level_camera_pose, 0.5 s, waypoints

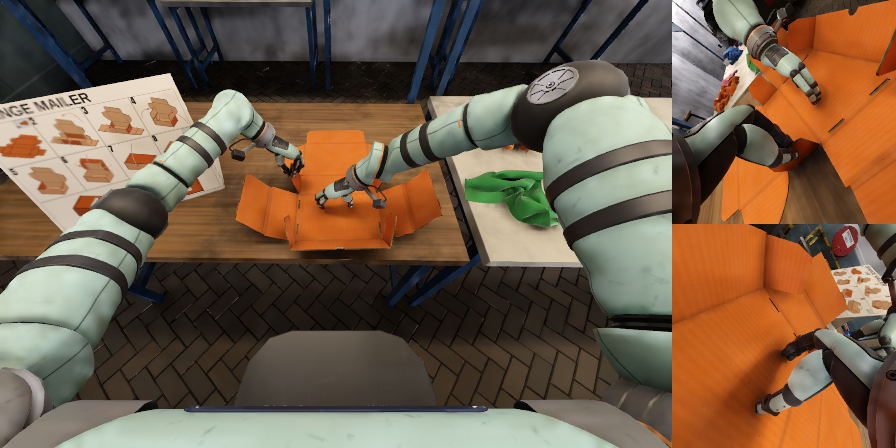R -2 523 381, -2 99 14, -100 -2 -3, 68, tips 11 -4 104, 17 76 105, 4 78 105. L -124 469 455, 0 100 0, -100 0 -3, 0, tips 13 -31 105, 17 -41 105, 4 -43 104. Base. Head 0 50. Camera 1338, 0 85 52, 100 0 0
R499631345498599514400498497068t500500500i500500500m500500500 L469617364500600500400500497000t500500500i500500500m500500500 B500500500 E500500

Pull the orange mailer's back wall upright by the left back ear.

R500634345498599514400498497065t502505500i501502500m500499500 L469617361500600504400500497000t503472486i498518490m500506497
